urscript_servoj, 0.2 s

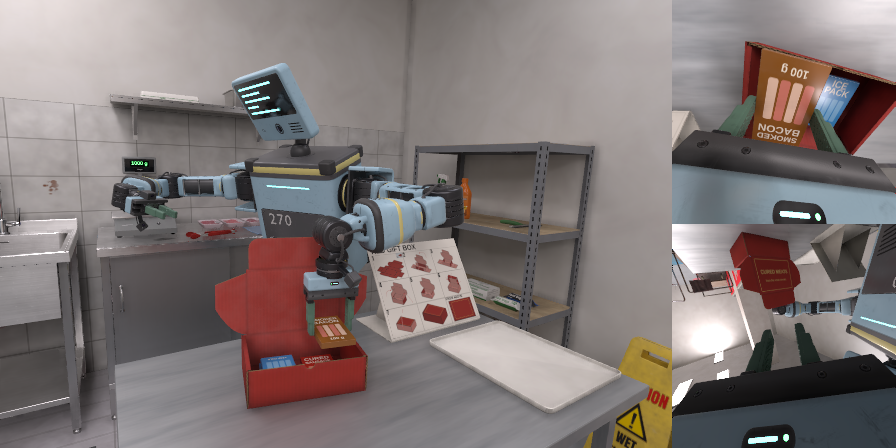R joints 97 77 -84 108 165 -59 -87, 416 -233 313, 0 98 -20, -100 -1 -4, 31. L joints 109 61 -102 100 90 -81 -94, 472 362 125, -1 0 -100, 73 -68 -1, 74. Torso joints 480. Base. Camera 1167 749 480, -87 -47 -16, -48 88 3
servoj([1.6858, 1.3412, -1.4580, 1.8870, 2.8744, -1.0328, -1.5257]) # right
rq_move(184) # right
servoj([1.8960, 1.0722, -1.7728, 1.7527, 1.5716, -1.4116, -1.6465]) # left
rq_move(83) # left
set_torso([0.480])
set_base([0.000, 0.000, 0.0000])

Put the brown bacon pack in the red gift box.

servoj([1.6853, 1.3420, -1.4581, 1.8882, 2.8750, -1.0324, -1.5265]) # right
servoj([1.8931, 1.0443, -1.7686, 1.7369, 1.5651, -1.4120, -1.6470]) # left
rq_move(92) # left
